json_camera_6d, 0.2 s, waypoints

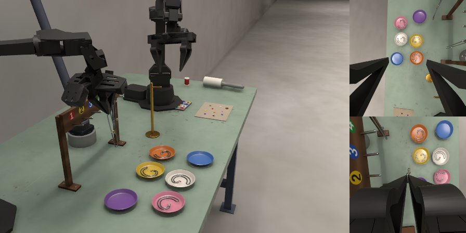R -180 -15 879, 13 75 65, 93 13 -33, 2. L -13 -150 1012, -3 100 1, -92 -3 38, 66. Camera 586, 1 -91 -41
{"right": {"position": [-0.180, -0.015, 0.879], "rotation": [0.336, -0.646, 0.686, 0.933, 0.131, -0.334], "gripper": 0.002}, "left": {"position": [-0.013, -0.150, 1.012], "rotation": [-0.384, -0.006, -0.923, -0.923, -0.028, 0.384], "gripper": 0.066}}

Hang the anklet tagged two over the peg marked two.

{"right": {"position": [-0.196, -0.022, 0.887], "rotation": [0.278, -0.685, 0.674, 0.957, 0.142, -0.251], "gripper": 0.001}, "left": {"position": [-0.013, -0.149, 1.012], "rotation": [-0.385, -0.005, -0.923, -0.922, -0.029, 0.385], "gripper": 0.066}}
